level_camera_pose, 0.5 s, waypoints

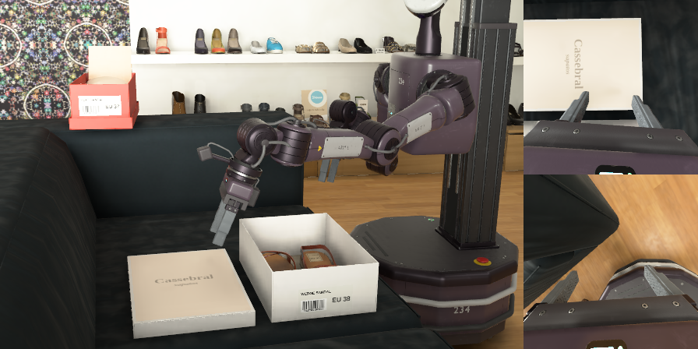R 201 511 1902, -22 96 -19, 32 26 91, 110. L -86 446 1232, -37 92 -9, -13 4 99, 71. Camera 537, 0 25 97, 100 -1 0
R550628725478596481532526591110 L479612558463592491487504599071

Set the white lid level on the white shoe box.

L477614559461592491478500597071
